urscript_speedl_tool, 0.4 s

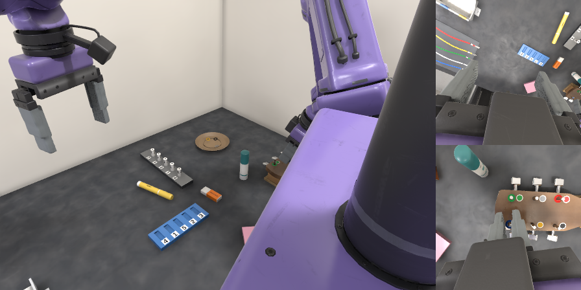R 193 461 644, -31 93 22, 58 0 81, 14. L -231 227 395, 0 100 0, 48 0 88, 94. Base. Camera 560, 0 55 84, 100 0 0

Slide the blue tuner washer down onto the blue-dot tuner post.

speedl(in_tool([-0.007, 0.000, 0.010, 0.00, 0.00, 0.00]), a=5) # right
rq_move(222) # right
speedl(in_tool([0.000, 0.000, 0.000, 0.00, 0.00, 0.00]), a=5) # left
rq_move(0) # left
set_base([0.000, 0.000, 0.000])
